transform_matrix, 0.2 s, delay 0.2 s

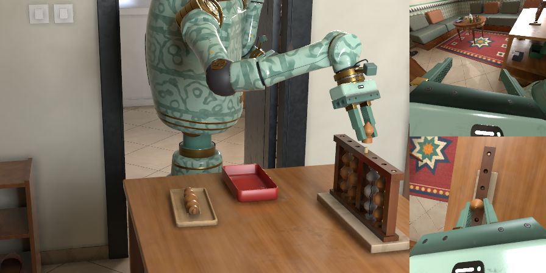R 544 -567 223, 34 -31 -89, -67 -74 0, 26. L 238 429 168, 79 -53 -31, -61 -73 -30, 110. Base. Camera 501 -2012 633, -22 93 -29, 97 23 0
right matrix: 0.658 -0.673 0.339 0.544 -0.597 -0.740 -0.309 -0.567 0.459 0.000 -0.888 0.223; gripper: 0.026
left matrix: 0.068 -0.608 0.791 0.238 -0.426 -0.734 -0.528 0.429 0.902 -0.301 -0.309 0.168; gripper: 0.110
base: 0.000 0.000 0.000

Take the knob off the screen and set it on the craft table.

right matrix: 0.659 -0.672 0.339 0.544 -0.597 -0.741 -0.309 -0.567 0.459 0.001 -0.889 0.226; gripper: 0.017
